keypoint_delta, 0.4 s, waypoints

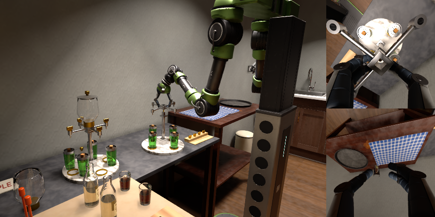R 766 114 1883, -32 87 38, -76 0 -65, 34, tips 0 -26 146, 12 25 147, -12 25 146. L 9 325 1413, 1 100 0, -99 1 14, 34, tips 0 26 145, 12 -27 146, -12 -23 146. Base. Camera 608, 0 23 97, 100 -2 0

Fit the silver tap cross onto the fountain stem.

R499500500503499502496499497t500500500i500501500m500500501 L498504508515499499487499503t500484495i500514496m500511497 B500500500
